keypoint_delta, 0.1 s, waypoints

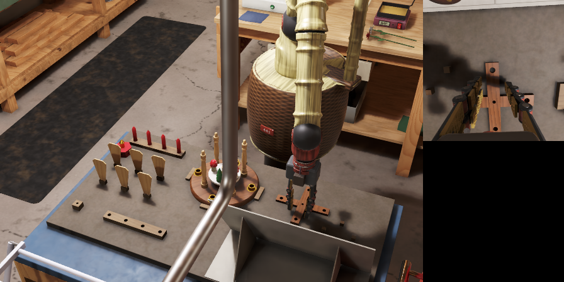R 241 1189 1173, 0 100 1, -91 0 42, 44. Base. Camera 1245, -2 62 79, 100 3 0

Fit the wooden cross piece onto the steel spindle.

R501510500499501501498500500 B500500500
